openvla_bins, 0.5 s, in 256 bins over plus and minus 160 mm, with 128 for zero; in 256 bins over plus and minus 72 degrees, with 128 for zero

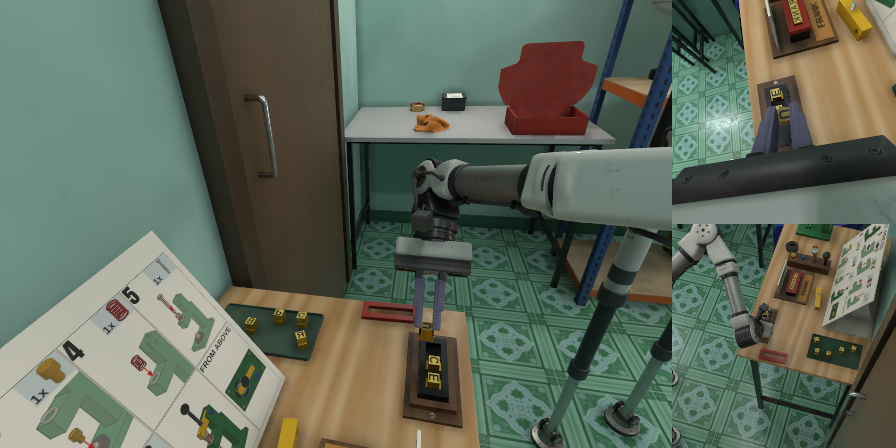R 137 145 533, -14 96 -24, -97 -8 24, 15. Base. Camera 491, -6 -86 -50

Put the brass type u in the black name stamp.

134 141 133 128 128 127 0 128 128 128
